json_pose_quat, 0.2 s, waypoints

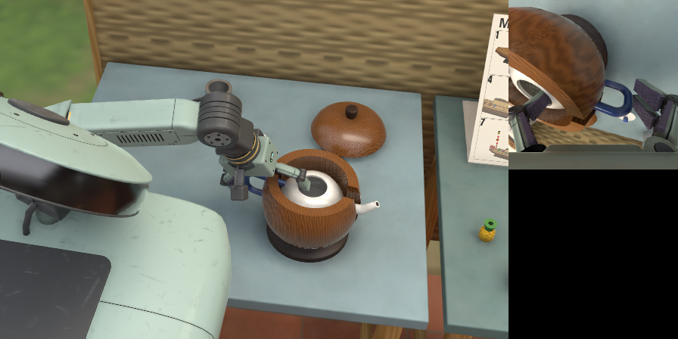R 616 -186 87, 30 -34 -89, 14 94 -31, 120. Base. Camera -326 -285 1147, 67 10 -73, 17 -99 3
{"arm": {"position": [0.616, -0.186, 0.087], "rotation": [0.160, 0.044, 0.972, -0.168], "gripper": 0.120}, "base": [0.000, 0.000, 0.000]}

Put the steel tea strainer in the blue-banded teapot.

{"arm": {"position": [0.611, -0.179, 0.106], "rotation": [0.161, 0.044, 0.971, -0.173]}}
